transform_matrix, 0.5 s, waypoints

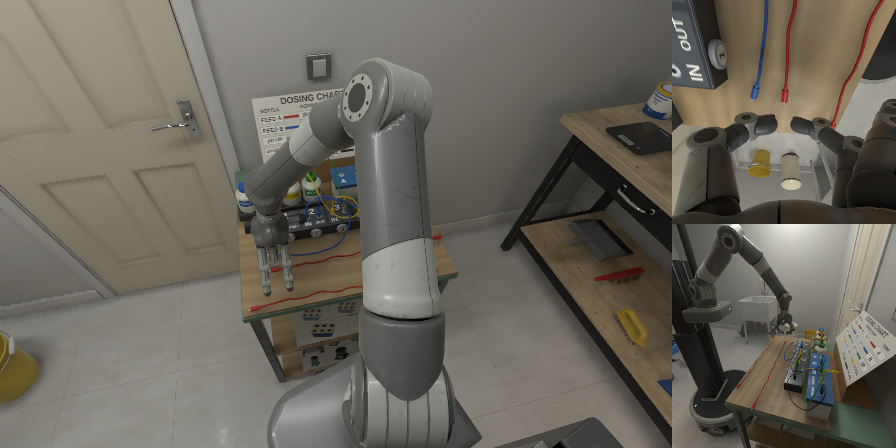R 583 36 859, 3 11 -99, -98 20 -1, 15, tips 0 -20 158, 30 124 158, 0 18 160, -30 125 156. Base. Head -28 50. Camera 8 120 1664, 57 -29 -77, -46 -89 0
matrix: -0.200 -0.979 0.028 0.583 -0.974 0.202 0.106 0.036 -0.109 -0.006 -0.994 0.859; gripper: 0.015; thumb: 0.000 -0.020 0.158; index: 0.030 0.124 0.158; middle: 0.000 0.018 0.160; ring: -0.030 0.125 0.156
base: 0.000 0.000 0.000
head: -0.480 0.878

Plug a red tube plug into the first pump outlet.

matrix: -0.212 -0.977 0.028 0.580 -0.965 0.214 0.154 0.038 -0.156 0.006 -0.988 0.821; thumb: 0.000 -0.021 0.158; index: 0.030 0.126 0.156; middle: 0.000 0.019 0.160; ring: -0.030 0.126 0.156
